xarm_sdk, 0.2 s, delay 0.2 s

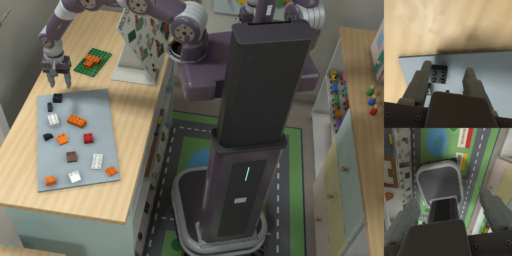R 329 -119 958, 0 0 -100, 0 -100 0, 94. L 256 632 846, 0 -1 -100, -21 -98 1, 51. Base. Camera -1070 444 2065, 64 -17 -75, -18 -98 6
right.set_servo_cartesian([328.7, -119.3, 958.4, 179.9, 0.1, 0.0])
right.set_gripper_position(850)
left.set_servo_cartesian([256.4, 632.3, 846.5, 179.6, -0.3, -12.4])
left.set_gripper_position(464)
base.move(0.0, 0.0, 0.0)

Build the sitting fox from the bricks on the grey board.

right.set_servo_cartesian([328.7, -119.1, 958.4, 179.9, 0.1, 0.0])
left.set_servo_cartesian([230.9, 650.1, 831.0, 179.9, 0.2, -8.8])
